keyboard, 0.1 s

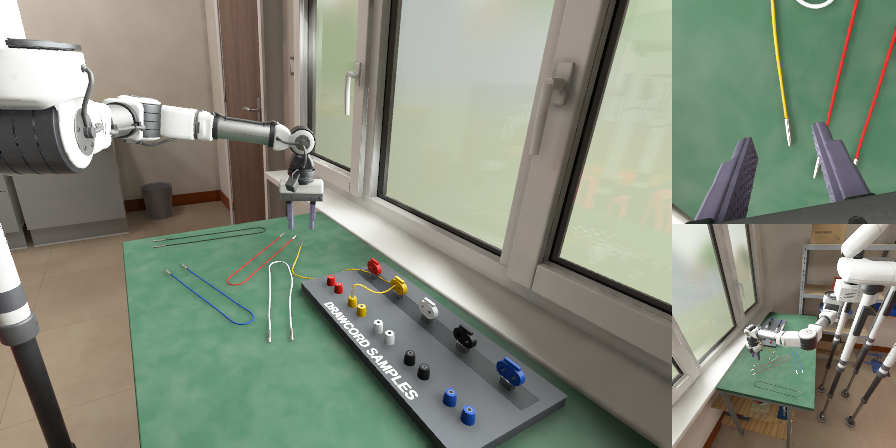R -81 385 955, 0 100 -1, -100 0 -4, 44. Base. Camera 452, 1 37 93, 100 -3 0

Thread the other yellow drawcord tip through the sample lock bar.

> f1 w1
